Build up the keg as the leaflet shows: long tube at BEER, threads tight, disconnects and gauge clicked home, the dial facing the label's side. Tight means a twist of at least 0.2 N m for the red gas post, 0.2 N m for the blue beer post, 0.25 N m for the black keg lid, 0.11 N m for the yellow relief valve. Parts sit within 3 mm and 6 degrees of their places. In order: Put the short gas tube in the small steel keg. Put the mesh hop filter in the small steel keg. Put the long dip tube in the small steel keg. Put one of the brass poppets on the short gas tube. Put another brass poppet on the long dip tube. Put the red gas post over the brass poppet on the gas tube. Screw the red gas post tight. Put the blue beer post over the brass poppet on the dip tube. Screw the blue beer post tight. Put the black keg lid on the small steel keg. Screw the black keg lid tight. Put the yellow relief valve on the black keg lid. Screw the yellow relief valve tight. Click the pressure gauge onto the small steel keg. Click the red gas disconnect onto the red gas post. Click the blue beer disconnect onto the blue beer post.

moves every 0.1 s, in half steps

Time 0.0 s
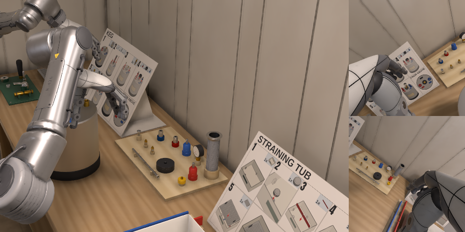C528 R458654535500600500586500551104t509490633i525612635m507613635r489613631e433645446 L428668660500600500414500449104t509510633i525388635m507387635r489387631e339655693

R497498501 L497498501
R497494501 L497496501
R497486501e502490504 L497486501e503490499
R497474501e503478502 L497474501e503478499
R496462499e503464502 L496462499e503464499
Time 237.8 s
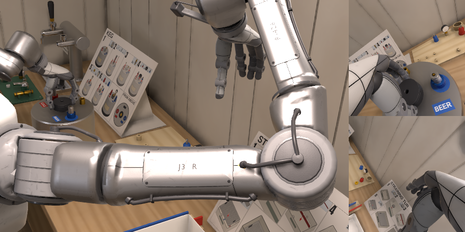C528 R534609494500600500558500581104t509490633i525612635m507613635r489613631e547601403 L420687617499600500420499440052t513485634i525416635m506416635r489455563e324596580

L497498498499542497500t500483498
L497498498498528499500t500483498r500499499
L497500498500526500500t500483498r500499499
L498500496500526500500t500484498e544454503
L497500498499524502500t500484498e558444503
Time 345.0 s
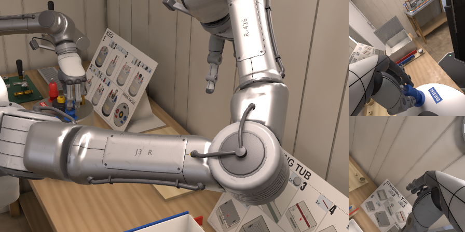C528 R532609498500600500571500571104t509490633i525612635m507613635r489613631e530601407 L429680602497600498449500586017t516467634i526434635m507434635r489454560e335631618

L498516499t502472489
L498518499t502472489
L498520499t502472489
Lt502472490m499511495
L498518499t503471489m499512495
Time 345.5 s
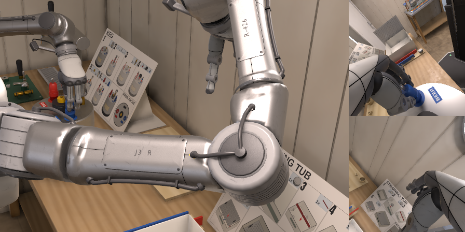C528 R532609498500600500571500571104t509490633i525612635m507613635r489613631e531601407 L429681602497600498449501586017t516468634i526435635m507436634r489454560e335632618

Lt503471489
L497516501t503471489
L497510501t503471489
L497504501t503471489
L497500501t503471489
L497496498t503471489
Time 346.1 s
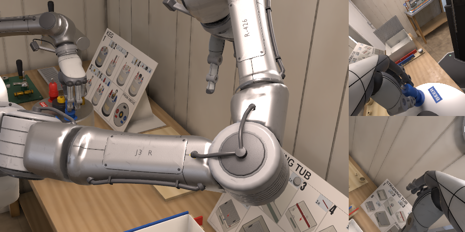C528 R532609498500600500571500571104t509490633i525612635m507613635r489613631e531602407 L429681603497600497449501586016t516467633i527434635m507436634r489454560e335632618

L497494498t503472489m499512494
L497490498t503472489
Lt503472489
L498490499t503472489
Lt503472489
Lt503472489
Lt503472489
Lt503472489
Lt502476491i497514495m499510495
Lt501490497i499506498m500504498
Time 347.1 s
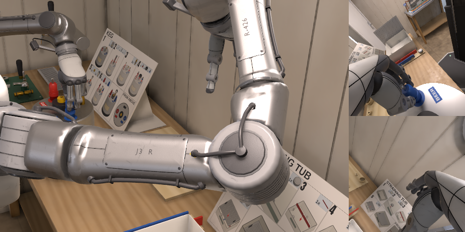C528 R532609498500600500571500571104t509490633i525612635m507613635r489613631e530601407 L429680603497600497450501586017t516467633i527434635m506436634r489454560e335632618

Lt500501500i500499500m500499500
L498494499
Lt500501500
L497494498i500500499m500499500
L497490498t500502500i500498500m500498500
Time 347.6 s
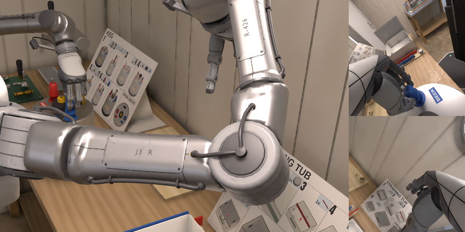C528 R532609498500600500571500571104t509490633i525612635m507613635r489613631e530601407 L429679603497600498450501586021t515470634i527432635m506434635r489454560e335631618

L498480499t499505500i500493500m500492500r500501502
L498470499t499509500i499490500m500488500r500501506
L496454502t498510500i499489500m500487500r500501506
L497436508t498510500i499489500m500488500r500501506
L490428532t498510500i500490500m500489500r500501505
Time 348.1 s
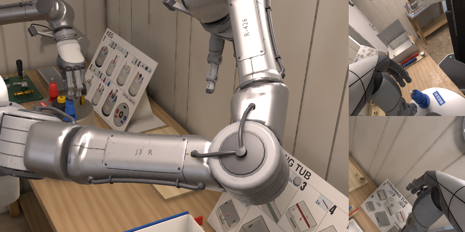C528 R532609498500600500571500571104t509490633i525612635m507613635r489613631e530601407 L429670603497600498449500586046t513481634i526419635m507419635r489455566e335627618

L483428561501500498500i500493500r500501505
L479434582t499503500r500501503
L478440591501500498500t500501500
L477446595e520476506
L477452595503500499500e524474507
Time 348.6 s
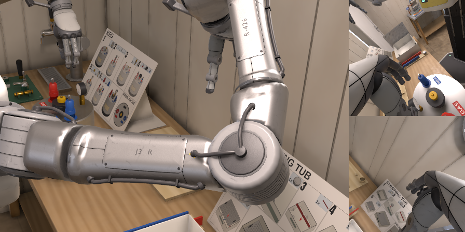C528 R532609498500600500571500571104t509490633i525612635m507613635r489613631e530601407 L424652627499600498449501586059t512487634i526412635m507411635r489457571e336619619

L478458591503500499500
L479468582503500499500
L483482565
L488494547
L493506529
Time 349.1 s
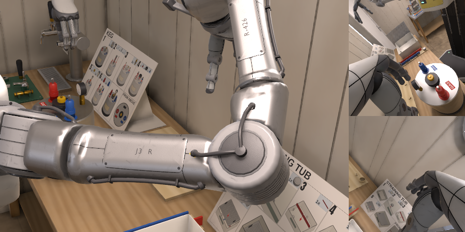C528 R532609498500600500571500571104t509490633i525612635m507613635r489613631e530601407 L420646645500600499449501586060t512487634i526412635m507411635r489457571e342616620

L496514514
L497512505503500499500
hold
hold
hold
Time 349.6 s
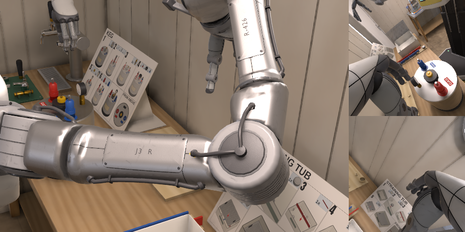C528 R532609498500600500571500571104t509490633i525612635m507613635r489613631e530601407 L419648646500600500449500586060t512487634i526412635m507411635r489457571e342617620

hold
hold
hold
hold
hold
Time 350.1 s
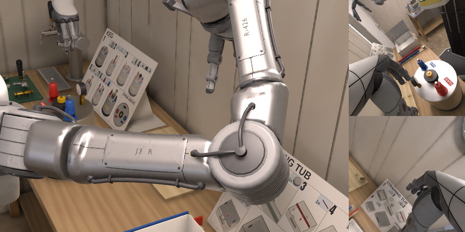C528 R532609498500600500571500571104t509490633i525612635m507613635r489613631e530601407 L420648646500600500449500586060t512487634i526412635m507411635r489457571e342617620

done
